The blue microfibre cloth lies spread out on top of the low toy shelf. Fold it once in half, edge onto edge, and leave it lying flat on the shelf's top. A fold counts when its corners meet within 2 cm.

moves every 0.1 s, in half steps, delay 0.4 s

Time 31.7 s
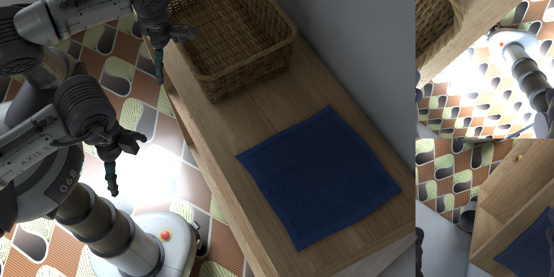C562 R448653320500600500534500594083t500450596i508549597m492549597e400620294 L461662378500600500466500406083t500550596i508451597m492451597e410618358

hold
R502500502 L508504499500510500500t500496500i500504500m500504500
L513508494500524500500t500493500i500507500m500507500
L523518484500538498500t500490500i500510500m500510500
L538528473500548498500t500489500i500511500m500511500
L555540466500556498500t500490500i500511500m500511500
L566548460500560498500t500492500i500511500m500511500
L572550457500562498500i500511500m500511500
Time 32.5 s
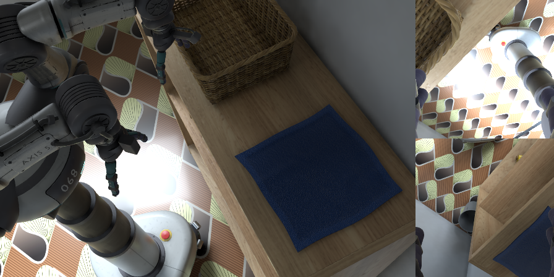C562 R449653320500600500534500594083t500450596i508549597m492549597e401620294 L465665377500600500452500412075t500544596i508457597m492457597e412617359

L571550455501564496500t500495500i500511500m500511500
L571550455501564496500t500495500i500505500m500505500
L571550455500564498500t500493500i500505500m500505500
L570552457500564498500t500492500
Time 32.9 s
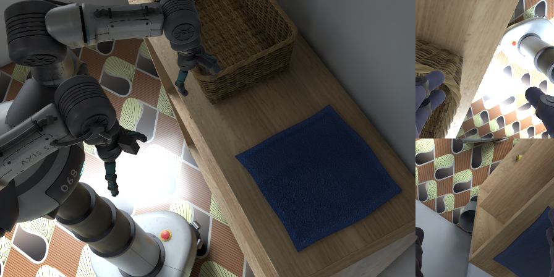C562 R449653320500600500534500594083t500450596i508549597m492549597e400620294 L476673370501600499423500436054t500534596i508468597m492468597e420618361

L568554458501564496500t500495499i500508498m500508498
L566558458501562496500t500500499i500501500m500501500
L562564461501562496500t500499500
L549564469502560498500t500498500
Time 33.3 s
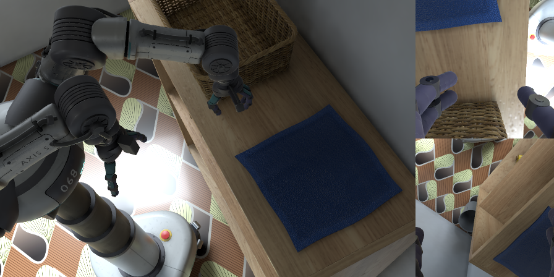C562 R449653320500600500534500594083t500450596i508549597m492549597e401620294 L491684360502600499402502479041t500528596i508476597m492476597e434625362

L533558480502554498500
L517544491501546496500
L506530497501540496500
L500516498502528498500
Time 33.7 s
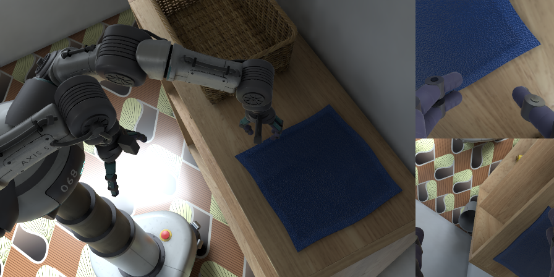C562 R449653320500600500534500594083t500450596i508549597m492549597e401620294 L505697352504600498403505525035t500525596i508479597m492479597e449638363

hold
hold
hold
hold
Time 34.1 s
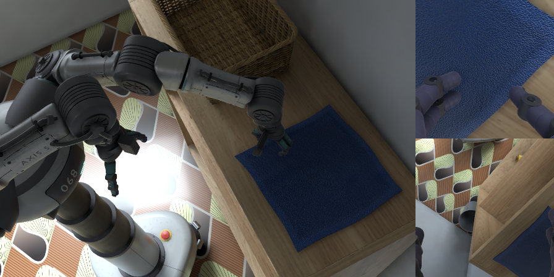C562 R449653320500600500534500594083t500450596i508549597m492549597e401620294 L508705350506600498417506555034t500523596i508478597m492478597e454646363

L498514500
L498528502
L498534500
L500530500500500502500
L500522500
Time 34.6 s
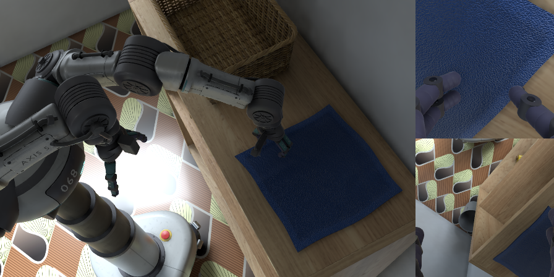C562 R449653320500600500534500594083t500450596i508549597m492549597e401620294 L508706350506600498418506557034t500523596i508478597m492478597e454647363

L498514500
L498506500
hold
hold
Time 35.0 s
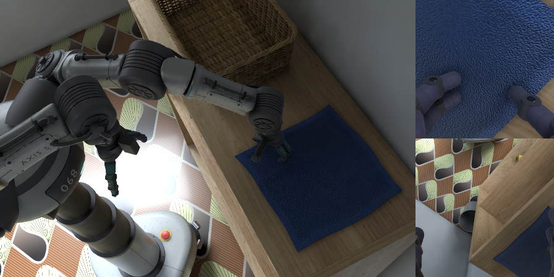C562 R449653320500600500534500594083t500450596i508549597m492549597e401620294 L508713350505600498418505557034t500523596i508478597m492478597e455649363

L500502500
Lt500501501
hold
L500502500
Lt500501500
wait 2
L496502503
L494502509t500501500
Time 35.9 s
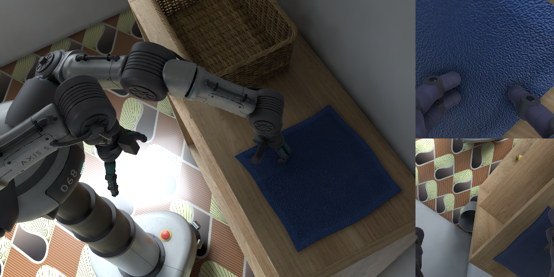C562 R448653320500600500534500594083t500450596i508549597m492549597e401620294 L508714350505600498418505557033t500523596i508478597m492478597e456651363

L487502521t500502500
L477502532
L471502542t500503501
L467504544
L469504542t500504501
L472504539
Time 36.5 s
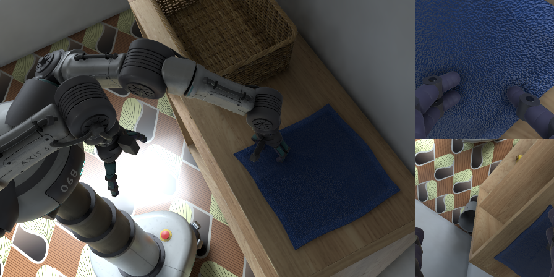C562 R449653320500600500534500594083t500450596i508549597m492549597e401620294 L507714352505600498418505557033t500522596i508477597m492478597e455648364

L479504532
L486504523t500506501i500501499m500501499
L490504514
Lt500507501
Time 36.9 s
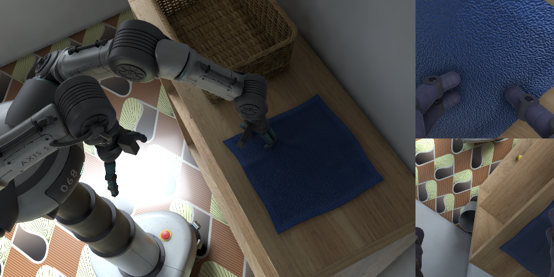C562 R448653320500600500534500594083t500450596i508549597m492549597e401620294 L500714360505600498418505557032t500521596i508477597m492477597e452641368

hold
Lt500507501
Li500500501m500500501
L500500500e502498510
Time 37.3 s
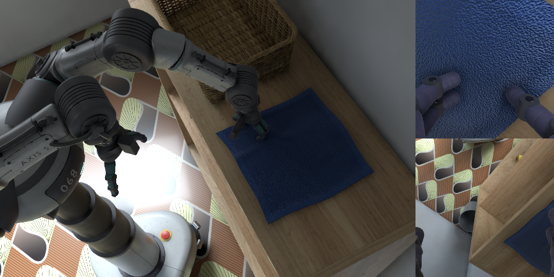C562 R448653320500600500534500594083t500450596i508549597m492549597e401620294 L497714365505600498418505557032t500521595i508478596m492478596e451638371

Le505498530
Lt500505501e508502545
Lt500504501e509506551
Lt500503501e509510551
Li500499500e509514551
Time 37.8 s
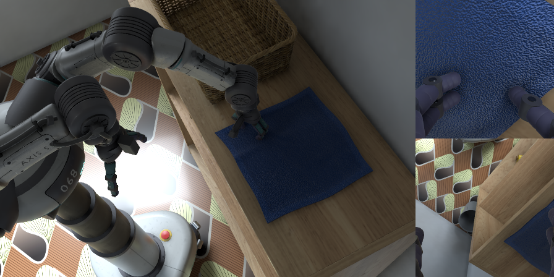C562 R449653320500600500533500594083t500450596i508549597m492549597e401619294 L497714365505600498418505557035t500524596i508478597m492478597e451638371

Lt500502501e509520551
Le509524551
Lt500501501e509530551
Lt500501500e509536549
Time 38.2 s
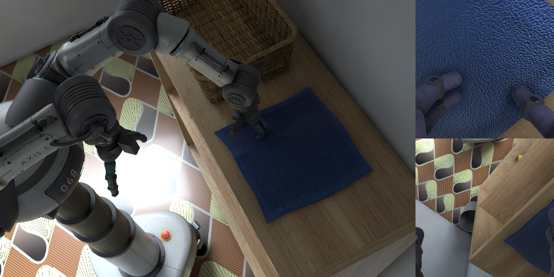C562 R449653320500600500534500594083t500450596i508549597m492549597e401619294 L497714365505600498418505557036t500525596i508478597m492478597e453639381

L498498502e505528538
L498492502t500501500e502512520
L500478490t500501500e498494500
L501462471502500498500t500499500e497484484
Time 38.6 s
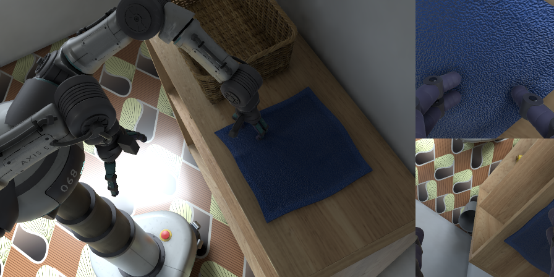C562 R449653320500600500534500594083t500450596i508549597m492549597e401620294 L497714365505600498418505557036t500525597i508478597m492478597e454643392

L501458449503506493500
L501464427506518487500t500498500
L503476412511524482500
L502484406513526479500
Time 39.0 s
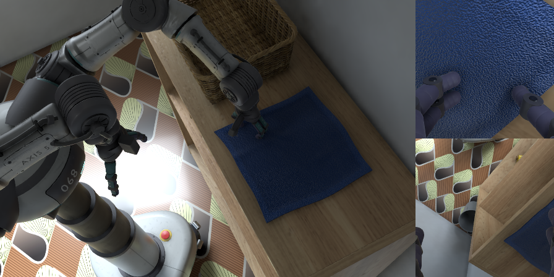C562 R449653320500600500534500594083t500450596i508549597m492549597e401620294 L497712365505600498418505557036t500525597i508478597m492478597e455646396

L502490406513526479500
L502494406513526481500
L502498406515526481500
L504498406517526481500
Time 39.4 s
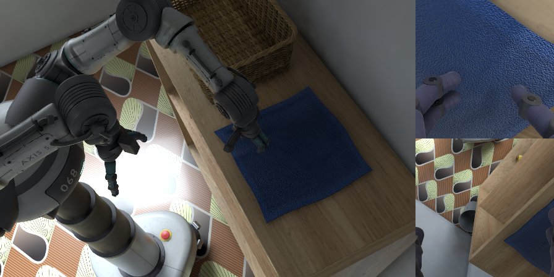C562 R449653320500600500534500594083t500450596i508549597m492549597e401619294 L498704350514599502425509565035t500524597i508478597m492478597e455642386

L503502416515524483500
L502506431514522485500
L500510453514518487500e492532457
L500514476512514490500e498524478
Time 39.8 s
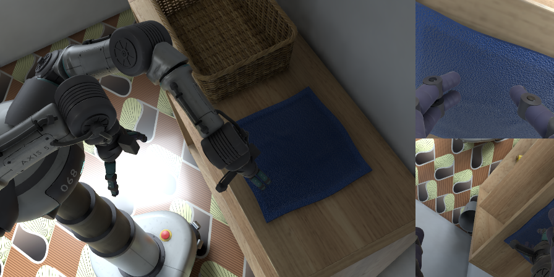C562 R449653320500600500534500594083t500450596i508549597m492549597e401619294 L499703331529595508440511579034t500524597i508478597m492478597e453643368

L501512492509510492500e501512492
hold
hold
hold
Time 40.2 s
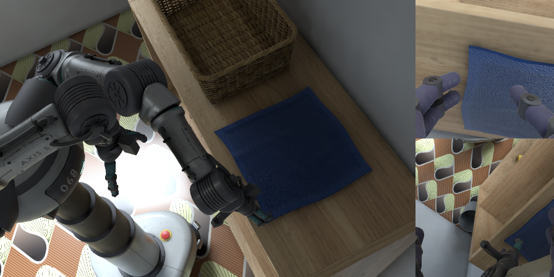C562 R449653320500600500534500594083t500450596i508549597m492549597e401619294 L499704316541590513455507589034t500524597i508478597m492478597e451650353

L512510508
L523522516498498502500
L526530518
L519532515498498502500
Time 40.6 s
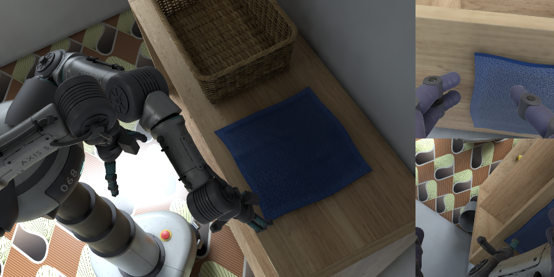C562 R449653320500600500534500594083t500450596i508549597m492549597e401619294 L500706314544588515459505591034t500524597i508478597m492478597e451651352

L512526508
L505518503
hold
L498502498t500499499
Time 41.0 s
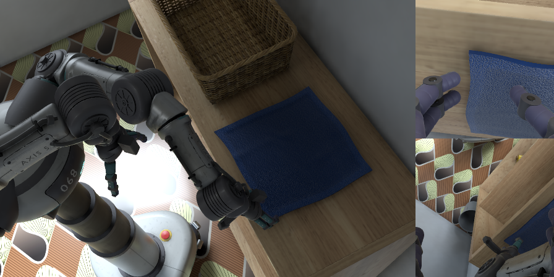C562 R449653320500600500534500594083t500450596i508549597m492549597e401619294 L503710317543589515458505591034t500524597i508478597m492478597e453655353

hold
hold
L500500500
L500502500
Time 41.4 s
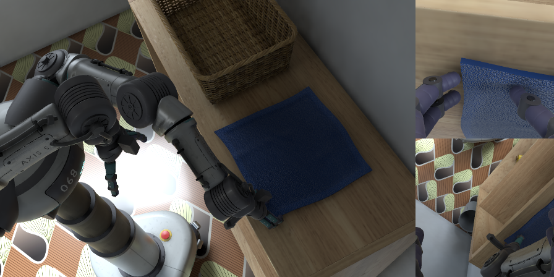C562 R449653320500600500534500594083t500450596i508549597m492549597e401619294 L505714318543589514458505591034t500523597i508478597m492478597e454657353

hold
L502502500
hold
hold
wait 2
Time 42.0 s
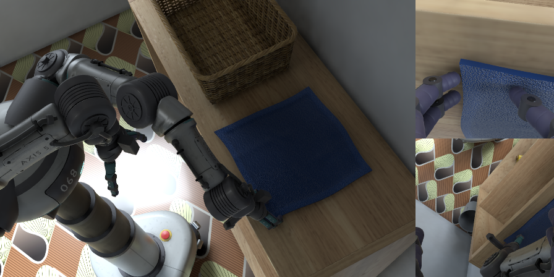C562 R448653320500600500534500594083t500450596i508549597m492549597e401619294 L505714318543589514458505591034t500523596i508478597m492478597e454658353

L500504502t500497501i500504500m500504500
Lt500495501i500505500m500506500
Lt500495500
L502504500t500495500i500506500m500506500
Lt500494500i500506500m500506500
Lm500506500
Lt500495500i500506500m500506500
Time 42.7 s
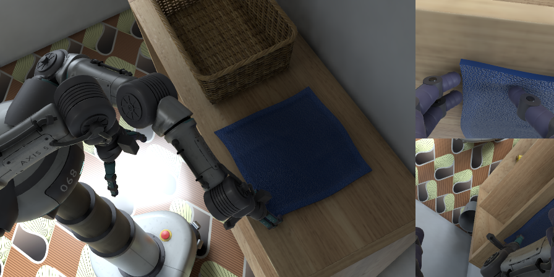C562 R448653320500600500534500594083t500450596i508549597m492549597e401619294 L505714318543589514458506591031t500522596i508479597m492480597e454658353

Lt500494500m500506500
L500504502500500502500t500494500i500506500m500506500
Lt500494499i500507499m500506499
Lt500494499m500506499
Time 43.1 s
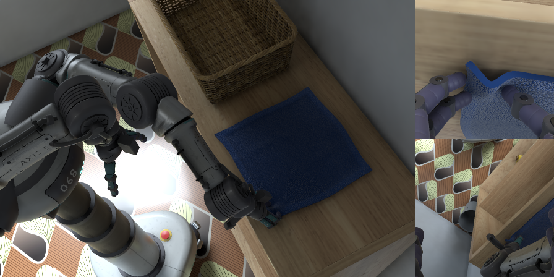C562 R448653320500600500534500594083t500450596i508549597m492549597e401619294 L505714318543589514458506591021t500517596i508482597m492487597e454658353

Lt500494499i500507499m500506499
Lt500495500m500505500
Lt500495500m500506500
Lt500494500i500506500
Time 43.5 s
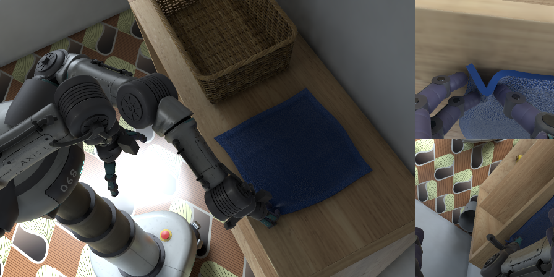C562 R448653320500600500534500594083t500450596i508549597m492549597e401619294 L505714318542589514458506591012t500511596i508483598m492493597e454658353

L500506502t500493499m500507498
Lt500498499i500506500m500507498
Li500507499m500505498
L500506500i500508499
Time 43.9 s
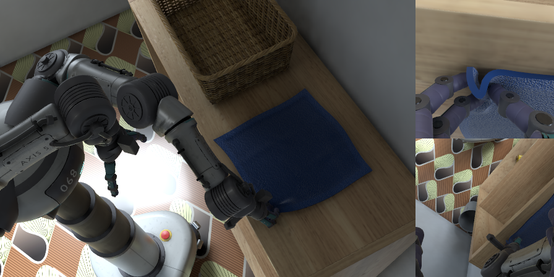C562 R448653320500600500534500594083t500450596i508549597m492549597e401619294 L505714318542589514458506591006t500508597i508485597m492496598e454658353

hold
Li500508499
hold
Li500508499
Li500509499
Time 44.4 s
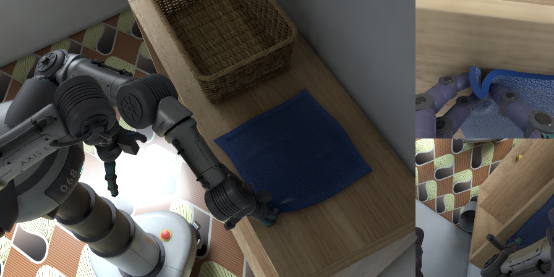C562 R448653320500600500534500594083t500450596i508549597m492549597e401619294 L505714318543589514458506591006t500509597i508487598m492497599e454658353

L499504504
Li500509498
L500506502i500510498
L500506502
hold
Li500510498
hold
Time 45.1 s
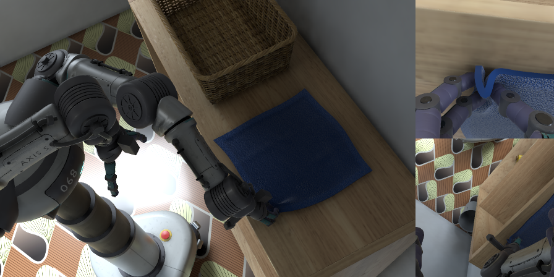C562 R448653320500600500534500594083t500450596i508549597m492549597e401619294 L505714318542589514458506591004t500509597i508490599m492497599e454658353

hold
L499506504i500511498
hold
Lt500490496i500512495m500510496
L498506502t500478487i500521488m500519489
Lt500470477i500527481m500526482
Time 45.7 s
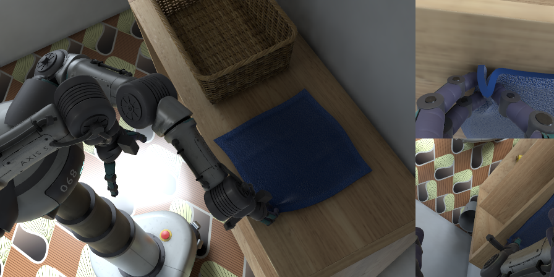C562 R448653320500600500534500594083t500450596i508549597m492549597e401619294 L505713318543589514458506591004t500509597i508491599m492497599e454658353

L500504502t500470475i500527481m500528479
L500502502i500525482
Lt500472477m500527480
hold
